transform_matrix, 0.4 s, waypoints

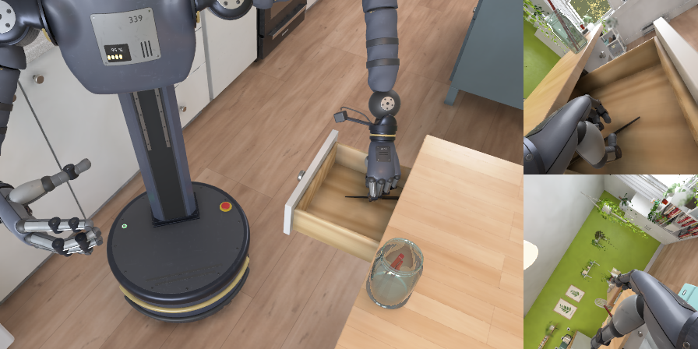R 576 -71 417, -6 98 16, 100 6 3, 96, tips 15 -12 123, 21 106 124, 4 106 125, -13 107 122, -28 104 102. L 382 500 20, 7 -2 -100, -96 28 -8, 11, tips 17 -28 106, 18 -64 107, 6 -43 73, -10 -40 66, -21 -39 59. Camera 1013 70 905, -64 16 -75, 24 97 0
right matrix: -0.021 0.998 -0.060 0.576 -0.164 0.056 0.985 -0.071 0.986 0.030 0.162 0.417; gripper: 0.096; thumb: 0.015 -0.012 0.123; index: 0.021 0.106 0.124; middle: 0.004 0.106 0.125; ring: -0.013 0.107 0.122; little: -0.028 0.104 0.102
left matrix: -0.278 -0.958 0.072 0.382 -0.960 0.277 -0.024 0.500 0.003 -0.075 -0.997 0.020; gripper: 0.011; thumb: 0.017 -0.028 0.106; index: 0.018 -0.064 0.107; middle: 0.006 -0.043 0.073; ring: -0.010 -0.040 0.066; little: -0.021 -0.039 0.059

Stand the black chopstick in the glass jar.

right matrix: -0.021 0.998 -0.058 0.576 -0.164 0.054 0.985 -0.071 0.986 0.030 0.162 0.417
left matrix: -0.279 -0.957 0.072 0.383 -0.960 0.279 -0.023 0.501 0.002 -0.075 -0.997 -0.005; gripper: 0.010; thumb: 0.017 -0.029 0.106; index: 0.017 -0.065 0.108; middle: 0.005 -0.044 0.074; little: -0.021 -0.039 0.060
